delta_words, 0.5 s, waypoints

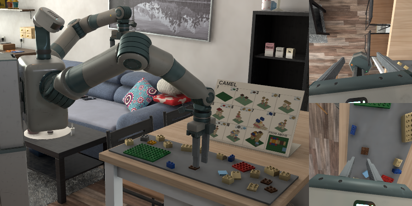R 181 607 1417, 0 100 -1, 65 0 76, 46. L -164 342 2156, 0 100 0, 86 0 -51, 128. Base. Camera 1546, 0 26 97, 100 -1 0

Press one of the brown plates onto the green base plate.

R left 18 down 20 away 32 tipaway 0 L near 1 tipaway 0 B500501500
